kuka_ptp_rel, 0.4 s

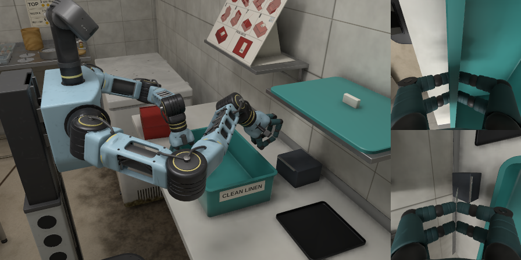R joints 78 51 -74 103 45 -66 -126, 647 -208 1053, 76 4 -64, -64 -3 -77, 0, tips 19 -5 108, 19 6 107, -19 6 107, -19 -6 107. L joints 67 10 -77 106 -118 92 91, 378 -90 935, 13 -21 -97, 99 3 13, 0, tips 18 7 109, 19 -7 108, -19 -8 108, -19 7 108. Torso joints 698. Base. Camera 86 -1005 1602, 29 82 -48, 94 -34 -1

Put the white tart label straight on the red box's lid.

R: GRIP(0.2)
L: PTP_REL {A1 0.45, A2 -0.29, A3 0.40, A4 -2.74, A5 0.42, A6 -0.74, A7 -2.27}
